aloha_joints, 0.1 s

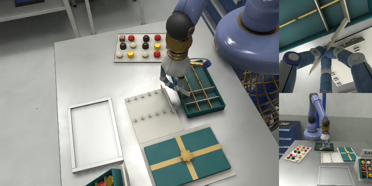R joints -22 31 12 107 -9 43 -4, 441 238 966, 1 0 -100, 72 69 1, 0, tips 0 -9 147, 6 4 146, -6 5 146. Torso joints 595. Camera 581 743 1657, -2 -58 -82, -99 12 -6
[-0.386, 0.533, 0.217, 1.866, -0.163, 0.752, -0.074, 0.00, 0.000, -0.009, 0.147, 0.006, 0.004, 0.146, -0.006, 0.005, 0.146, 0.595]

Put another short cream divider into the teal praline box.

[-0.327, 0.475, 0.294, 1.982, -0.206, 0.716, -0.308, 0.02, 0.000, 0.005, 0.140, -0.010, -0.005, 0.135, 0.010, -0.005, 0.136, 0.595]
